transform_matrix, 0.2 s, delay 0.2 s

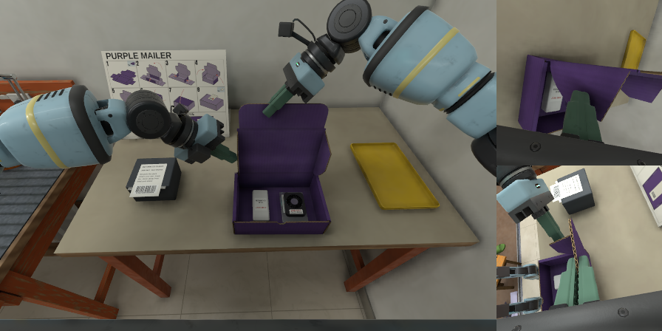R 587 -47 271, -9 64 -76, 99 1 -11, 2. L 531 42 175, 19 -66 -73, 0 -74 67, 0. Base. Head 0 49. Camera 170 0 553, 66 0 -75, 0 -100 0
right matrix: 0.070 0.993 -0.091 0.587 0.765 0.006 0.644 -0.047 0.640 -0.115 -0.759 0.271; gripper: 0.002
left matrix: 0.981 -0.002 0.192 0.531 0.127 -0.744 -0.656 0.042 0.144 0.668 -0.730 0.175; gripper: 0.000
base: 0.000 0.000 0.000
head: 0.000 0.849

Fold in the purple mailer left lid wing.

right matrix: 0.067 0.994 -0.089 0.588 0.765 0.006 0.644 -0.047 0.640 -0.111 -0.760 0.268; gripper: 0.000
left matrix: 0.954 -0.002 0.300 0.545 0.177 -0.804 -0.568 0.001 0.243 0.595 -0.767 0.174
